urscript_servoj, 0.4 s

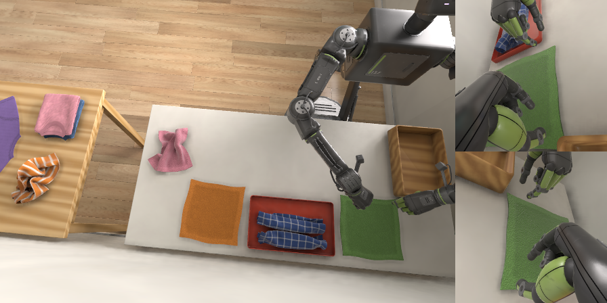R joints 80 29 -83 69 103 -57 -35, 588 -78 80, -1 3 -100, 38 93 3, 19, tips 15 23 124, 15 70 125, 6 43 74, -10 40 66, -22 39 60. L joints 79 33 -80 71 102 -58 -37, 589 110 80, 1 -3 -100, -39 92 -3, 18, tips 15 -24 124, 15 -70 125, 6 -43 75, -10 -41 66, -21 -39 60. Torso joints 369. Base. Camera 765 -585 1125, -29 -3 -96, -10 99 0
servoj([1.4027, 0.5125, -1.4476, 1.2085, 1.8019, -0.9865, -0.6100]) # right
rq_move(206) # right
set_thumb([0.015, 0.023, 0.124]) # right
set_index([0.015, 0.070, 0.125]) # right
set_middle([0.006, 0.043, 0.074]) # right
set_ring([-0.010, 0.040, 0.066]) # right
set_little([-0.022, 0.039, 0.060]) # right
servoj([1.3745, 0.5820, -1.4015, 1.2375, 1.7841, -1.0049, -0.6428]) # left
rq_move(208) # left
set_thumb([0.015, -0.024, 0.124]) # left
set_index([0.015, -0.070, 0.125]) # left
set_middle([0.006, -0.043, 0.075]) # left
set_ring([-0.010, -0.041, 0.066]) # left
set_little([-0.021, -0.039, 0.060]) # left
set_torso([0.369])
set_base([0.000, 0.000, 0.0000])

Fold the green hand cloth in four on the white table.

servoj([1.3712, 0.4101, -1.3881, 1.0258, 1.8949, -1.1612, -0.9782]) # right
rq_move(205) # right
set_middle([0.006, 0.044, 0.074]) # right
set_little([-0.021, 0.039, 0.060]) # right
servoj([1.3492, 0.4935, -1.3461, 1.0535, 1.8862, -1.1905, -1.0181]) # left
rq_move(207) # left
set_thumb([0.015, -0.023, 0.124]) # left
set_middle([0.006, -0.044, 0.074]) # left
set_base([0.000, 0.000, 0.0001])
